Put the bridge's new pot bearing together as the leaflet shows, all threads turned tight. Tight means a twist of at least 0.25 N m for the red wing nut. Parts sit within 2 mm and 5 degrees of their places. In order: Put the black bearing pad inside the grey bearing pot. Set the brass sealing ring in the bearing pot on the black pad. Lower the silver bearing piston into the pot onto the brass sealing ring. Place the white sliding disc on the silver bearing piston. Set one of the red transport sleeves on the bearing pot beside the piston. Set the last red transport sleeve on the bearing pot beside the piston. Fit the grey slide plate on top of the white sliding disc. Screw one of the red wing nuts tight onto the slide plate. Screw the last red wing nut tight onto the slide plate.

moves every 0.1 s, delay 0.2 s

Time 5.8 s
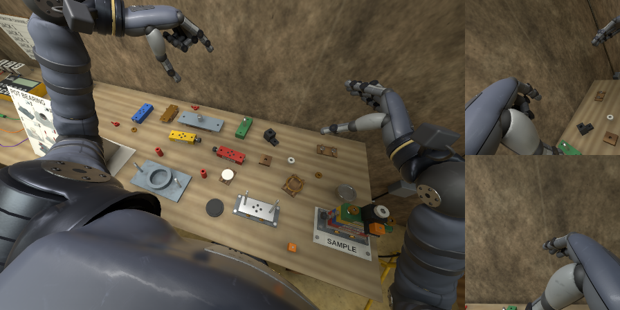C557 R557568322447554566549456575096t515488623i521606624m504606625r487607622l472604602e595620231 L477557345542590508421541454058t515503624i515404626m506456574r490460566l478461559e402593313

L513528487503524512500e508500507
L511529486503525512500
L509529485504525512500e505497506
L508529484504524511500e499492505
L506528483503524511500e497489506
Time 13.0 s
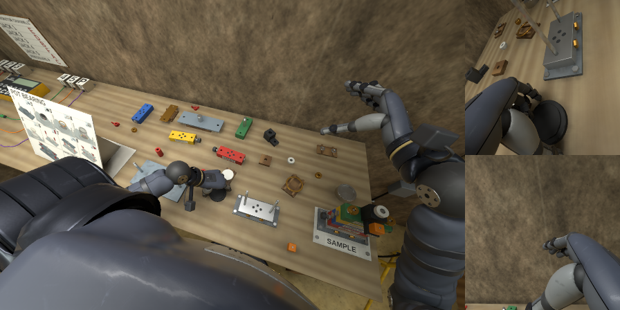C557 R557569322447554566549456575096t515488623i521606624m504606625r487607622l472604602e594620231 L484668311499600500403499476058t515503624i515404626m506456574r490460566l478461559e396614260

L500501500t500495500i500504500
hold
Lt500495500i500504500
Lt500495500i500505500
Lt500495500i500505500
Lt500495500i500506500
Lt500495500i500506500
L499502500t500495500i500506500
Lt501495500i501507500
Li501502500
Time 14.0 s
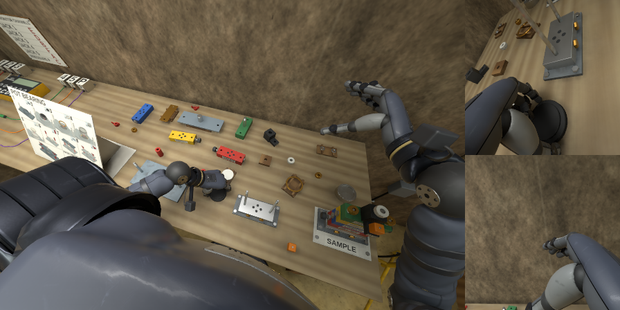C557 R557569322447553566549456575096t515488623i521606624m504606625r487607622l472604602e594620231 L484668311500600500403500476047t515495624i514410625m506456574r490460566l478461559e396614261

Li501505501
Lt500491500i501510500m500500498r500500498l501500498
Lt500486500i501515500m500500497r500500497
Li501515500m500500497l501500497
Lt500485500i501515500m500500497r500500497
Lm500500497r500500497l501500497
L499500500m500500497r500500497
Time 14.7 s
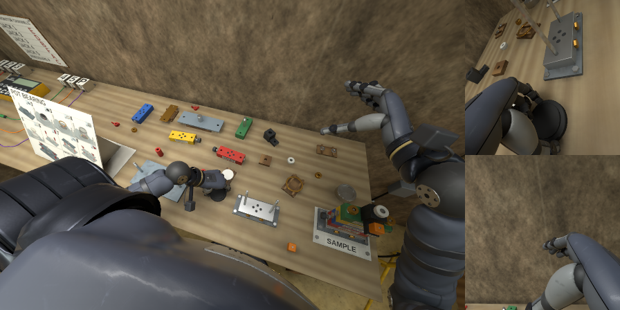C557 R557569322447553566549456575096t515488623i521606624m504606625r487607622l472604602e594620231 L484668311500600500403500475042t515492624i515413625m506456571r490460563l479461557e396614261

L499489500500499500500
L499475501500497500500t501487499m500500497r500500497l500500498e499499499
L497461504500491500500e500500496
L493455509500486500500e500500495
L483467522500483500500m500500497r500499498l500499499
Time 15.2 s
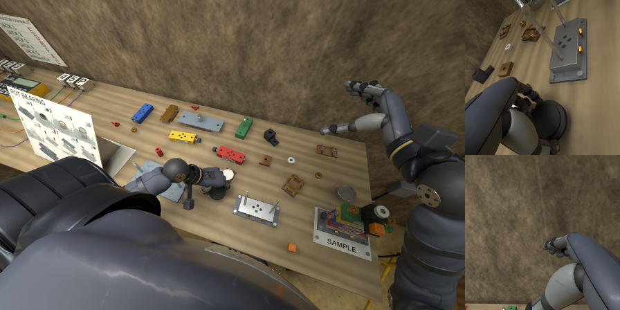C557 R557569322447554566549456575096t515488623i521606624m504606625r487607622l472604602e595620231 L483661311500600500404500472041t515491625i515414625m506456567r490460559l479461553e396613260

L473484535500482500500
L468495542500482500500
L467498543500482500500m500499499r499499499l500499499
L464499540500482501500e500500501
L461499533500482501500
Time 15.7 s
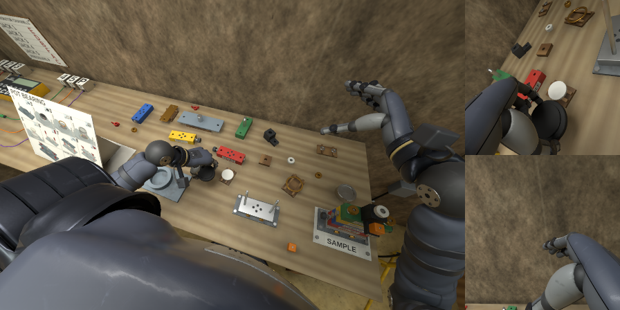C557 R557568322447554566549456575096t515488623i521606624m504606625r487607622l472604602e595620231 L471649326500600500417500444041t515491625i515414625m506456563r490459557l479460552e394612259

L456499518500482500500r500498499l500499499
L451499502501482500500
L449499487501483501500
L451498479500483501500
L452498476500482500500e506488447
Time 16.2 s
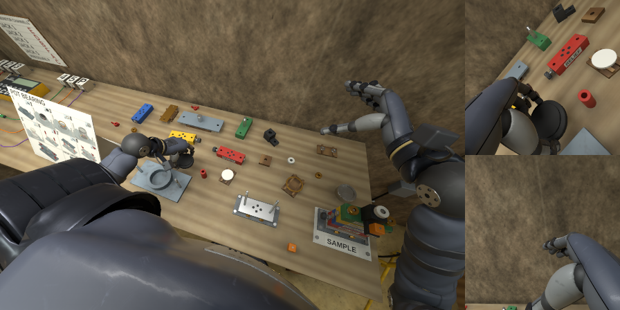C557 R557569322447554566549456575096t515488623i521606624m504606625r487607622l472604602e595620230 L448649336500600500440500420041t515491625i515414625m506455563r490457556l478458551e392610253

L454500477500482500500
L463508481500484501500
L474515487500488501500
L487517494500492501500
L496516498500496501500
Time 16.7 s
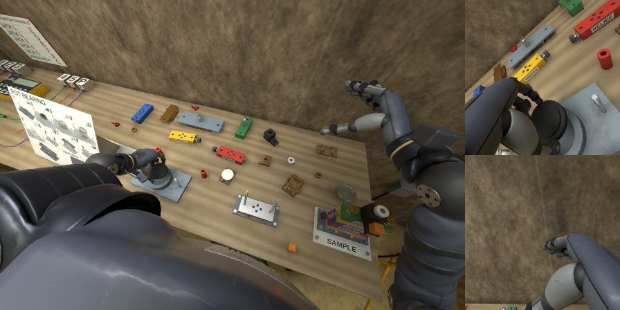C557 R557568322447553566549456575096t515488623i521606624m504606625r487607622l472604602e595620231 L424651325500600500469500405041t515491625i515414625m506455563r490457556l478458551e397603226

L501510500
hold
L500500500500500500500
L500499500
hold
hold
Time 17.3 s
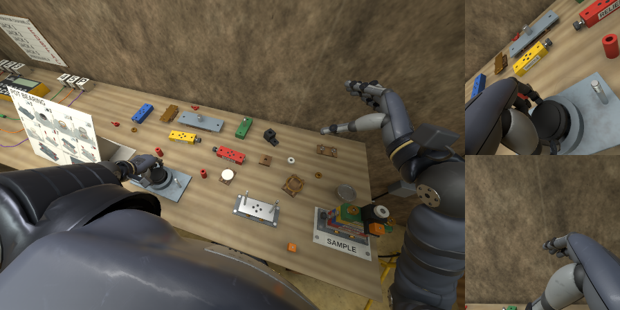C557 R557568322447554566549456575096t515488623i521606624m504606625r487607622l472604602e595620231 L423656324500600500473500404041t515491625i515414625m506455563r490457556l478458551e399605224

hold
L500499501
hold
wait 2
L500503500502500497500
L499505500503500494500
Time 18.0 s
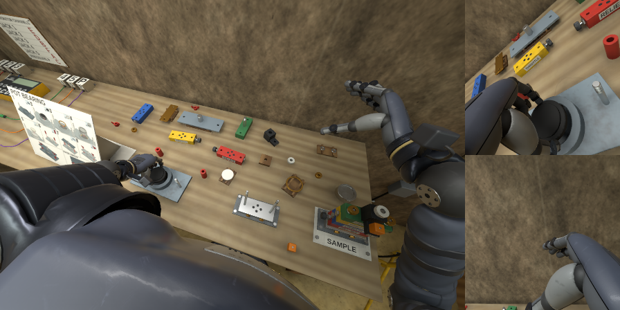C557 R557568322447554566549456575096t515488623i521606624m504606625r487607622l472604602e595620231 L423656325500600500473500404041t515491625i515414625m506455563r490457556l478458551e399605224

L499506499
L499506499501500498500
L500506500
L500504500
hold
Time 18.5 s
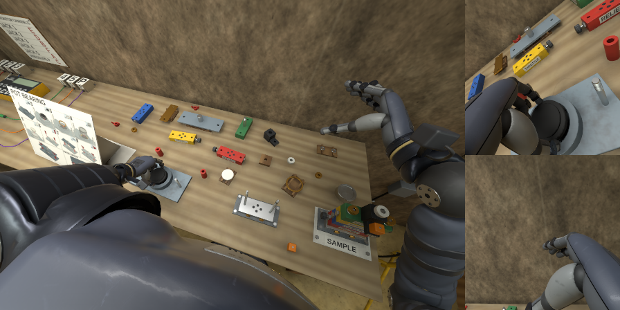C557 R557568322447554566549456575096t515488623i521606624m504606625r487607622l472604602e595620231 L423658325506600503473504404041t515491625i515414625m506455563r490457556l478458551e399604223

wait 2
L500502500t501493500i501507500
Lt499500500i500501500
Lt500501500i500498500
Lt500503500i500498500
Lt500504500i500497500
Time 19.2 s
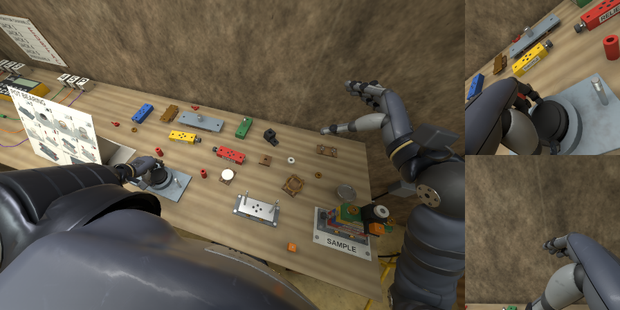C557 R557569322447553566549456575096t515488623i521606624m504606625r487607622l472604602e594620231 L423659325505600503473504404042t515492625i515414625m506455563r490457556l478458551e399604223

Lt500509500i500493500m500501503r500501502l500501501
Lt501516499i500490500m500500506r500503503l501502505
Lt501517499m500500506r500502506l500501504
Lt501513499m500500506r500501504l501502504
Lt500502500m500501505l501501504
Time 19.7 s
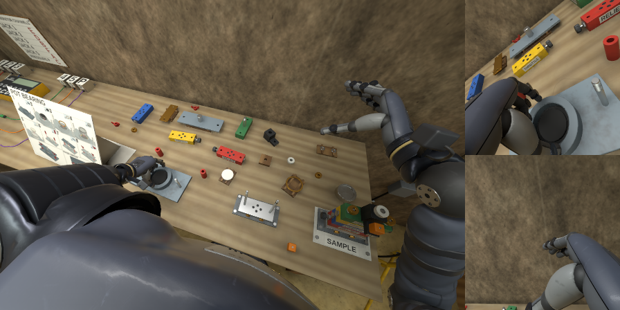C557 R557569322447553566549456575096t515488623i521606624m504606625r487607622l472604602e594620231 L423659325505600503473504404054t514499625i515404625m506456566r490458558l478459552e399604223

Lt500496501m500501504r500500502l501501504
Lr500500502
L500492500r500500502l500500502
L499479500t500498500m500500501r500500502
L509471500499502498500r500500502
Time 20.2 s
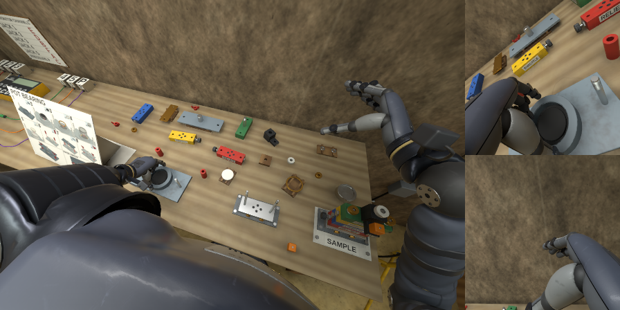C557 R557568322447554566549456575096t515488623i521606624m504606625r487607622l472604602e595620231 L423659325506600503473505404063t515507624i515401625m506457573r490460563l479461558e400604223

L529471500497504495500r500500502
L545476501495505493500
L552481502494506493500
L553485503494506493500
L554486503495506492500
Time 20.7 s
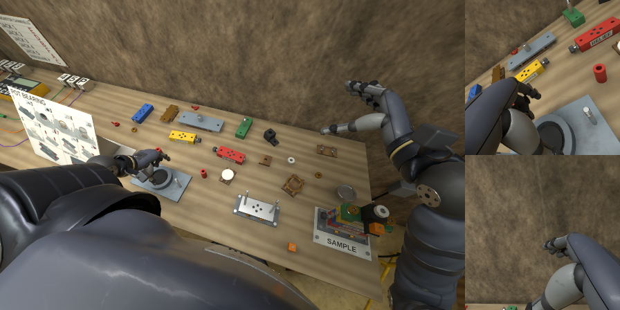C557 R557568322447553566549456575096t515488623i521606624m504606625r487607622l472604602e595620231 L434647325512599499469503405061t515505624i515401625m506457574r490460566l479461560e397604227

L554486502495506492500e510522535
L554486501495506492500
L555486502495506492500
L555488502495506492500
L555492502495506492500
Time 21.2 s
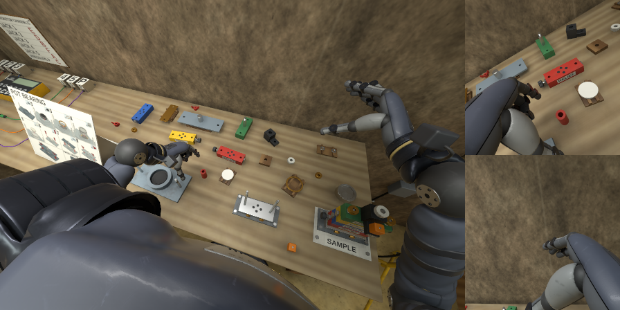C557 R557569322447554566549456575096t515488623i521606624m504606625r487607622l472604602e595620231 L463639326524596488458499409061t515505624i515401625m506457574r490460566l479461560e400615245

L555496502495506492500
L555500502495506492500e536520529
L556504502495506492500
L556509502495506492500
L554512502495505492500
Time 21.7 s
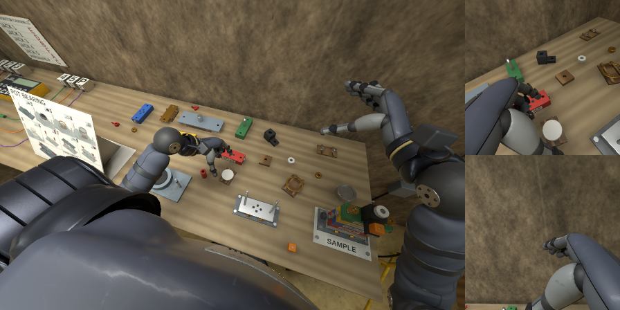C557 R557569322447554566549456575096t515488623i521606624m504606625r487607622l472604602e595620231 L493635326535590476448497414061t515505624i515401625m506457574r490460566l479461560e414625265

L553515502495505492500
L554515502495506492500
L554516502495506492500
L554516502495505492500e529501517
L554516502496505492500e522497524
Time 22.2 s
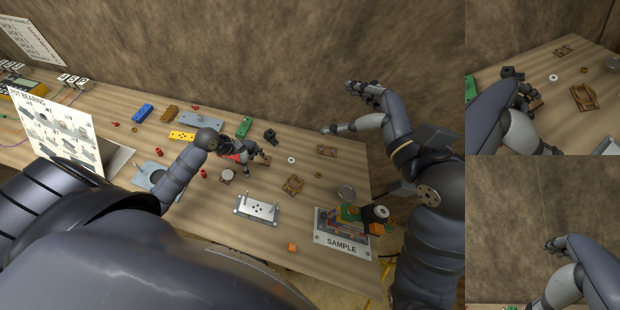C557 R557568322447554566549456575096t515488623i521606624m504606625r487607622l472604602e595620231 L523641327543582463439497421061t515505624i515401625m506457574r490460566l479461560e433631274

L554517502496505492500e518493532
L546520500495505493500e516493527
L535524496496504494500e511495519
L523524493497502495500e506497510
L512520493
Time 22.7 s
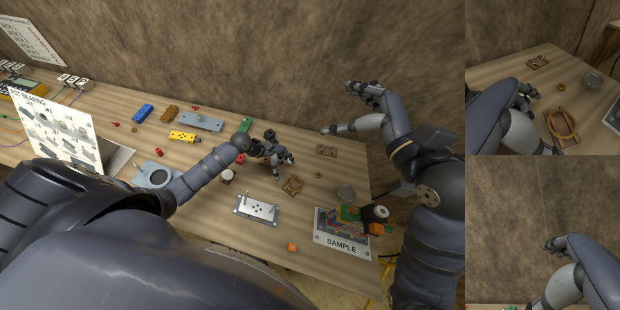C557 R557569322447554566549456575096t515488623i521606624m504606625r487607622l472604602e594620231 L551650327549572451430498429061t515505624i515401625m506457574r490460566l479461560e446630287

L504513495
L501506497500500499500
hold
hold
hold
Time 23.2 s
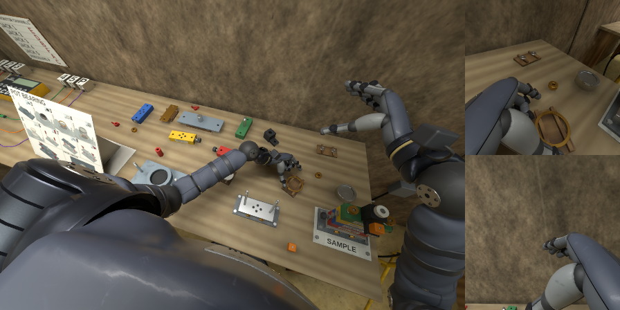C557 R557568322447553566549456575096t515488623i521606624m504606625r487607622l472604602e595620231 L558658324551568447428500430061t515505624i515401625m506457574r490460566l479461560e449629289

hold
hold
L499501500
hold
hold
hold
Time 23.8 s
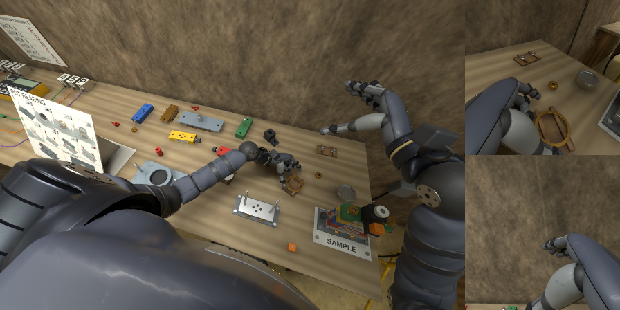C557 R557569322447554566549456575096t515488623i521606624m504606625r487607622l472604602e594620231 L558658324551568447428500430061t515505624i515401625m506457574r490460566l479461560e449629289

L502505497t500495500i500505500e498499504
L505512494e497498506
L507515493t500495500i500504500e500499503
L507514493t500496500i500504500e504500498
L506511494t500495500i500505500e503500499
L503508495e501499502
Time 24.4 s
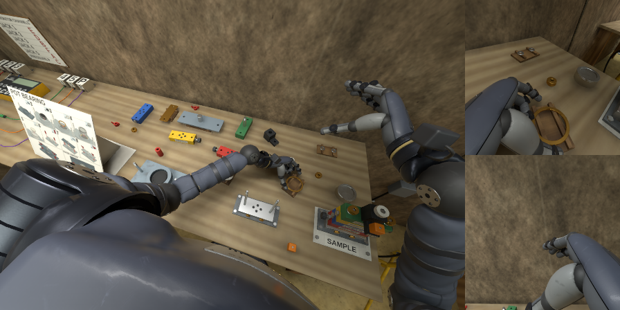C557 R557568322447554566549456575096t515488623i521606624m504606625r487607622l472604602e595620231 L559663322551568447428500430054t515500625i515406625m506457574r490460566l479461560e448629291

L501504498t500496500i500504500e499499502
Lt500496500i500505500
Lt500496500
Lt500499500i500501500
Lt500495500i501505500m500500499r500500499l500500499
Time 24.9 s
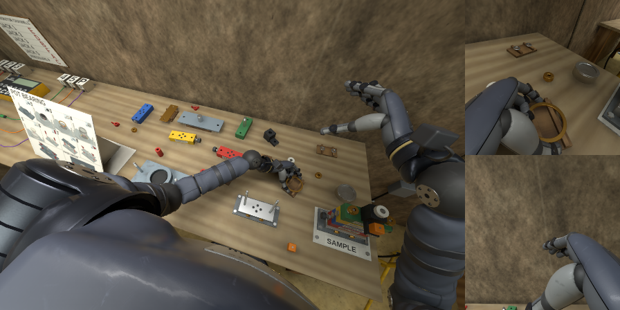C557 R557569322447554566549456575096t515488623i521606624m504606625r487607622l472604602e595620231 L561666320551568447428500430045t515494624i515412625m506457574r490460566l479461560e449629291

Lt500491500i501508500m500500497r500500497l501500497
hold
Lt500490500i500509500m500500497r500500497l501499497
L500498500m500500497r500500497l501500497
L500487500500499500500m500500497l500500498
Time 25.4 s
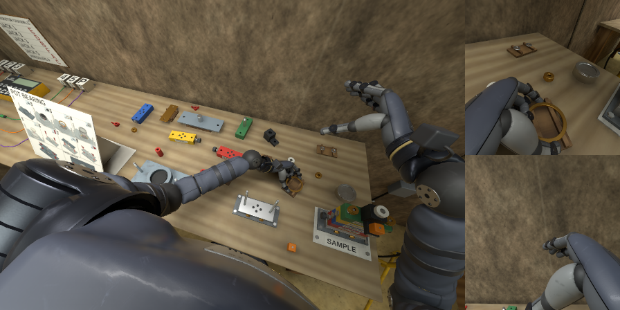C557 R557569322447554566549456575096t515488623i521606624m504606625r487607622l472604602e594620231 L561666320551568447428500430043t515493624i515413625m506457572r490460563l479461557e449629291

L496475502500497500500t501491500m500500497r500500497l500500498
L480475507500493500500
L462481513500488500500m500500497r500499497l500499498
L450488517500485500500
L448491518500485500500m500500497r500499498l500499498
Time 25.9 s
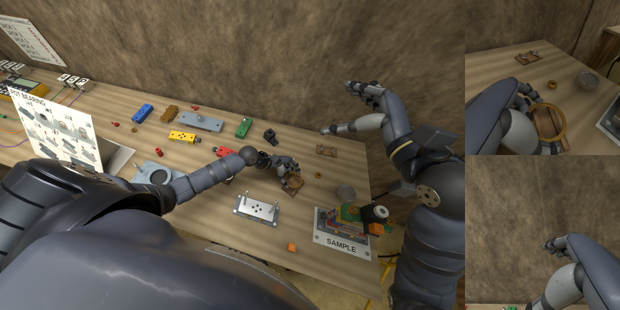C557 R557569322447553566549456575096t515488623i521606624m504606625r487607622l472604602e594620231 L553657323556568453436500423043t515493624i515414625m506457567r490460559l479460553e440629288

L449493518500485500500
L451494518500485500500
L451494518500485500500m500499499r499499499l500499499
L450494518500485500500
L450494518500485500500
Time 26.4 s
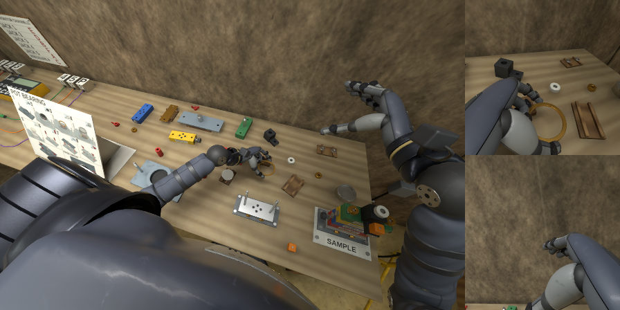C557 R557569322447553566549456575096t515488623i521606624m504606625r487607622l472604602e594620231 L526653334567569471460500408043t515493624i515414625m506456564r490459557l478459551e420627277

L450494517500485500500
L449493514500485500500
L448493511500485500500
L448493506500485500500
L448493501500485500500
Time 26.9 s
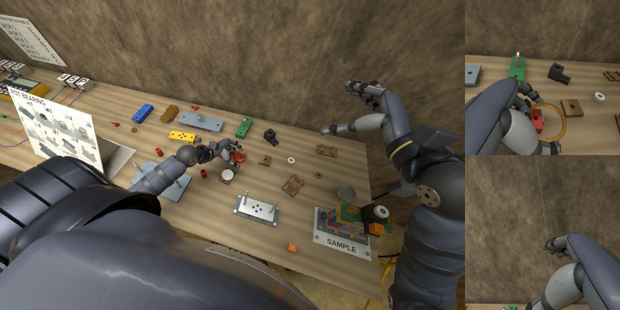C557 R557569322447553566549456575096t515488623i521606624m504606625r487607622l472604602e594620231 L502650342572568488484500401044t515493624i515414625m506456563r490458556l478458551e409623267

L448493495500485500500
L448494490500484500500
L449494486500484500500
L449494483500485500500
L450494482500485500500
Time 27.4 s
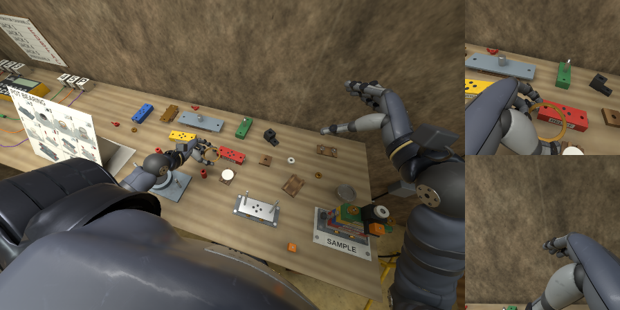C557 R557569322447553566549456575096t515488623i521606624m504606625r487607622l472604602e595620231 L474646341572568509512500401044t515493624i515414625m506456563r490458556l478458551e400615246

L450494482500485500500
L450494482500485500500
L450494481500485500500
L451494482500484500500
L451496482500484500500
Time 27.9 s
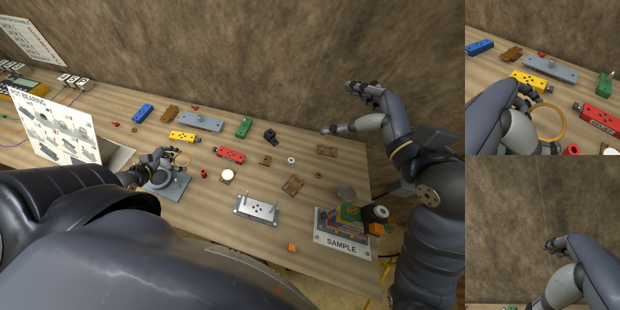C557 R557569322447553566549456575096t515488623i521606624m504606625r487607622l472604602e595620231 L447642332567568528539500408044t515493624i515414625m506456563r490458556l478458551e399603222

L454506483500485500500
L460518486500485500500
L476528492500486500500
L492533497500489500500
L501529499500493500500
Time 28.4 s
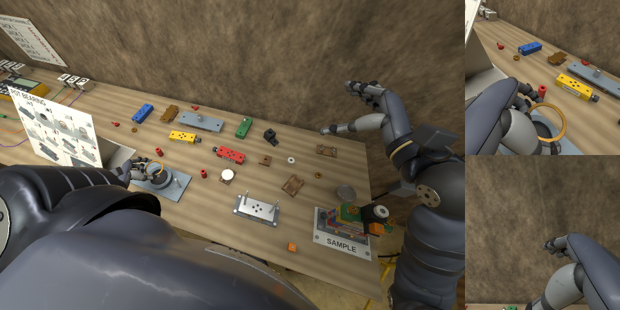C557 R557569322447554566549456575096t515488623i521606624m504606625r487607622l472604602e595620231 L423646325557568546563500422044t515493624i515414625m506456563r490458556l478458551e406594206

L502520500
L501510500
hold
hold
hold
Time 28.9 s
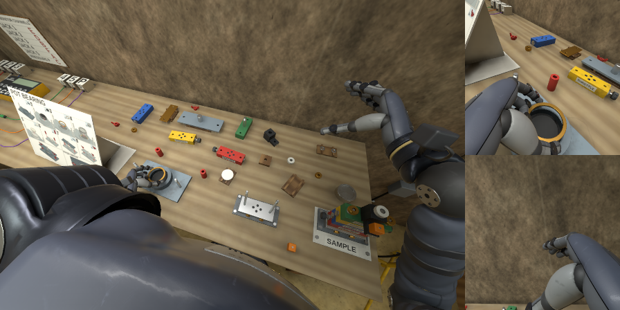C557 R557569322447554566549456575096t515488623i521606624m504606625r487607622l472604602e594620231 L422657324553568551569500428044t515493624i515414625m506456563r490458556l478458551e417603205

hold
hold
L501502500
L501504501
L501505501
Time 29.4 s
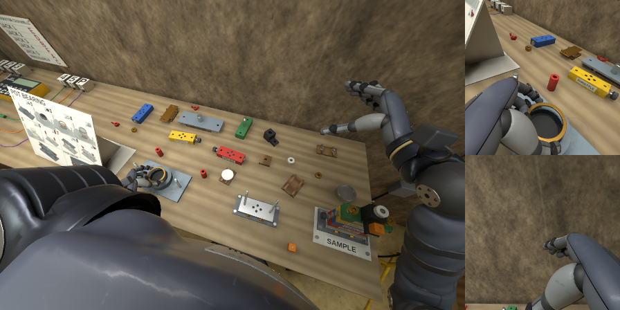C557 R557569322447553566549456575096t515488623i521606624m504606625r487607622l472604602e594620231 L422657324553568551569500428044t515493624i515414625m506456563r490458556l478458551e417603205

L501506500
L500505500
L500503500500499500500
hold
hold
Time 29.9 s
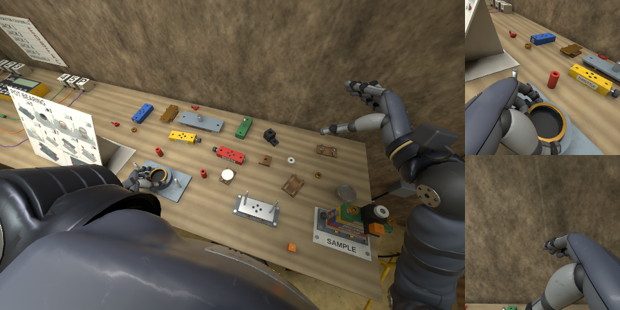C557 R557569322447554566549456575096t515488623i521606624m504606625r487607622l472604602e594620231 L423659325553568551569500428044t515493624i515414625m506456563r490458556l478458551e417604206

hold
Lt500495500i500505500
Lt500499500i500500501
Lt500502500i500498500
Lt500503500i500497500
Lt500504500i500497499
Lt500508500i500492500m500501503r500501502l500501501
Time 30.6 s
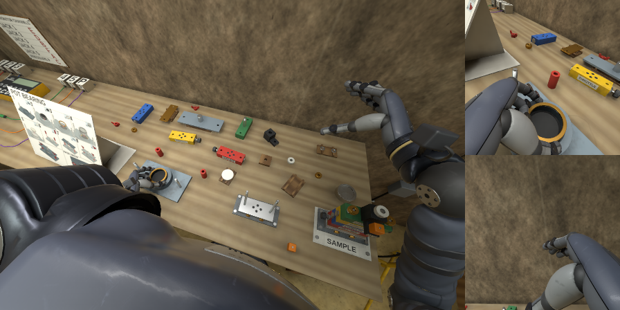C557 R557569322447554566549456575096t515488623i521606624m504606625r487607622l472604602e594620231 L423660325552568551570500428045t516494624i515412626m506456563r490458556l478458551e418604206

Lt499510500i500491500m500500506r501503503l501503503
Lt499507500m500500506r500501506l500501504
Lm500500506r500500504l500501503
Lm500501505r500501503l500499504
Lr500500502l501501504
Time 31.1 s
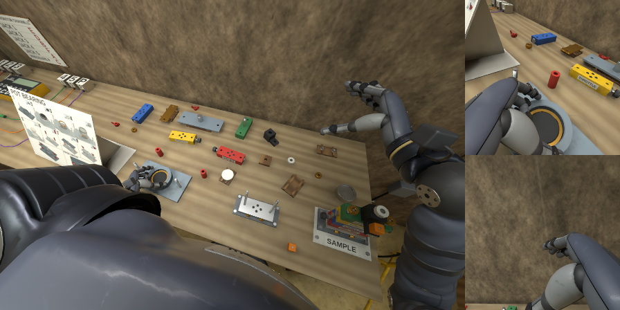C557 R557569322447554566549456575096t515488623i521606624m504606625r487607622l472604602e595620231 L423660325552568551570500428061t515505625i515402625m506456569r490460560l478461554e419604206

Lm500500502r500500502l501501504
L500497500r500500502
L500490500r500500502
L500484499r500500502
L500483499
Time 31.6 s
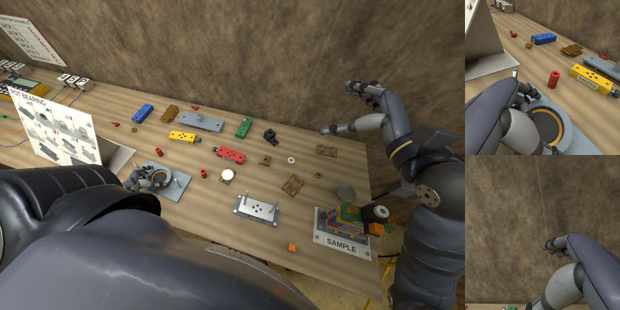C557 R557569322447554566549456575096t515488623i521606624m504606625r487607622l472604602e595620231 L423659325552568551570500428061t515505625i515401625m506457574r490460564l479461559e419604206

L503476501500505501500
L509463504500514502500
L523463508500520503500
L540477511500521503500
L551491513500521503500
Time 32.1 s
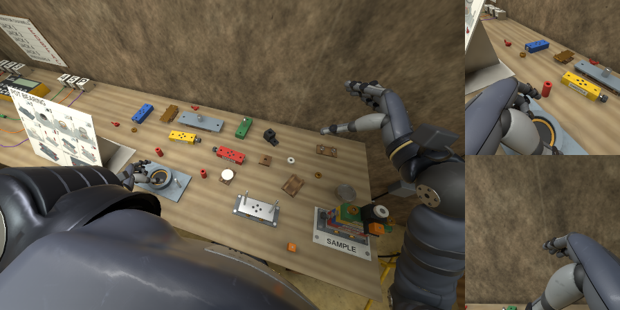C557 R557569322447553566549456575096t515488623i521606624m504606625r487607622l472604602e594620231 L424647325555569546563501423062t515505625i515401625m506457574r490460566l479461560e410598205

L555498514500521503500
L556501514500522503500
L555502514500522503500
L554503514500521503500
L554503514500521503500
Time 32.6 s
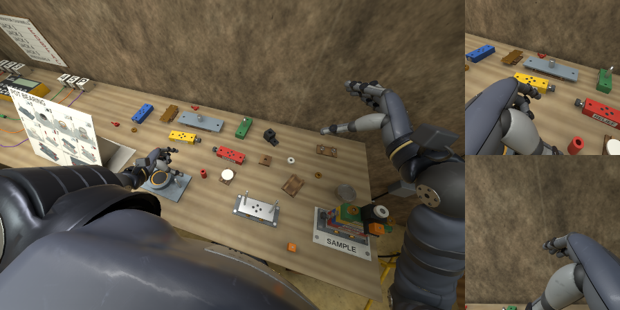C557 R557569322447553566549456575096t515488623i521606624m504606625r487607622l472604602e594620231 L450641331565573522529504404062t515505625i515401625m506457574r490460566l479461560e396600222

L555502514500521503500
L556502515500521503500
L556502515500521503500
L556502514500521503500
L556502511500521503500
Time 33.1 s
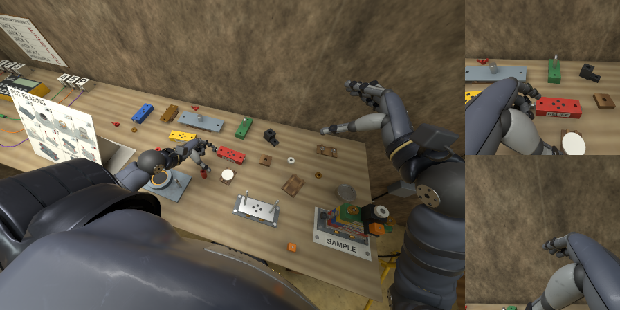C557 R557569322447554566549456575096t515488623i521606624m504606625r487607622l472604602e594620231 L480643337564577497490505401062t515505625i515401625m506457574r490460566l479461560e393611254

L557502508500522502500
L559502505500522502500
L559502502500521503500
L559502498500521503500
L559502494499521503500
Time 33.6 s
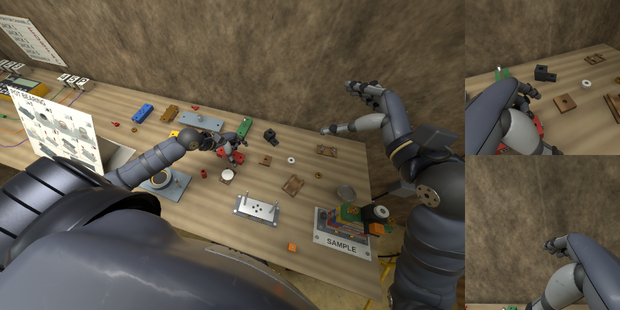C557 R557569322447554566549456575096t515488623i521606624m504606625r487607622l472604602e595620231 L509644341554580473452503412062t515505625i515401625m506457574r490460566l479461560e406616287

L559502491499516502500
L557502487
L555502483
L554502482
L554502482501500499500
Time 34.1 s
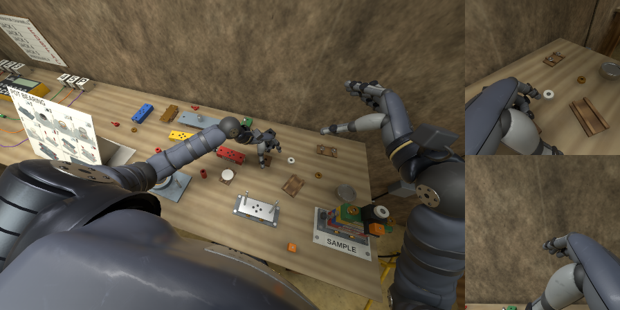C557 R557569322447554566549456575096t515488623i521606624m504606625r487607622l472604602e594620231 L539646337539582458428499430062t515505625i515401625m506457574r490460566l479461560e432620304

L554502482
L554502482e543497503
L553502482e543494504
L552503483e546494498
L553503482
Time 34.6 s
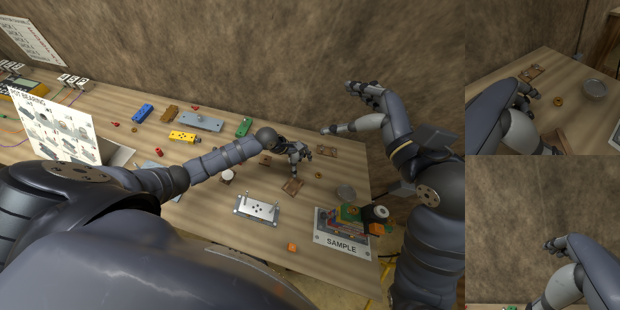C557 R557569322447554566549456575096t515488623i521606624m504606625r487607622l472604602e594620231 L568647328540582458428500431062t515505625i515401625m506457574r490460566l479461560e457622303

L554503481e547487496
L554504481e545478504
L547508483e539475508
L535514486e531479505
L522518490e522485503
